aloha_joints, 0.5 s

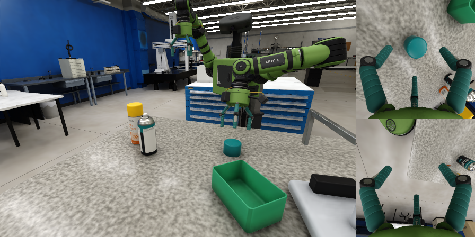R joints 149 -6 -121 57 -24 100 -128, 411 51 357, 0 0 -100, 0 100 0, 102. L joints 20 107 -20 136 78 -78 3, 363 421 89, 27 29 -92, 60 70 39, 102. Torso joints 706. Camera 765 907 350, -32 -89 -34, -94 35 -3
[0.346, 1.869, -0.349, 2.367, 1.366, -1.363, 0.046, 1.00, 2.602, -0.113, -2.106, 0.989, -0.411, 1.750, -2.234, 1.00, 0.706]

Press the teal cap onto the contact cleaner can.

[0.288, 1.826, -0.332, 2.359, 1.299, -1.376, 0.046, 1.00, 2.601, -0.113, -2.106, 0.988, -0.411, 1.751, -2.234, 1.00, 0.705]
